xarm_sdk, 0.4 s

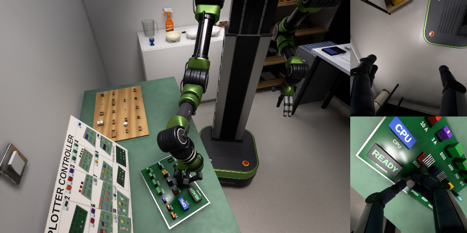R 681 -268 887, 2 -12 -99, -2 -99 12, 9, tips 0 -12 143, 12 13 146, -12 14 146. L 164 221 832, 37 0 -93, -93 0 -37, 126, tips 0 75 145, 12 -74 147, -12 -74 147. Base. Camera 1067 -228 1594, -71 -13 -69, -14 99 -4
right.set_servo_cartesian([681.1, -268.0, 887.0, 173.1, -1.2, -1.3])
right.set_gripper_position(59)
right.move_thumb(0.0, -12.4, 143.1)
right.move_index(11.5, 13.2, 145.7)
right.move_middle(-11.5, 13.6, 145.8)
left.set_servo_cartesian([163.8, 221.1, 832.1, -158.5, 0.0, -90.1])
left.set_gripper_position(850)
left.move_thumb(0.0, 75.2, 145.4)
left.move_index(11.5, -74.1, 146.5)
left.move_middle(-11.5, -74.1, 146.5)
base.move(0.0, 0.0, 0.0)

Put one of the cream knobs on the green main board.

right.set_servo_cartesian([680.2, -268.0, 885.9, 173.1, -0.6, -1.3])
right.set_gripper_position(113)
right.move_thumb(0.0, -17.1, 143.4)
right.move_index(11.5, 17.7, 146.0)
right.move_middle(-11.5, 17.8, 146.2)
left.set_servo_cartesian([164.4, 221.0, 832.0, -158.6, 0.0, -90.1])
base.move(0.1, 0.0, 0.0)
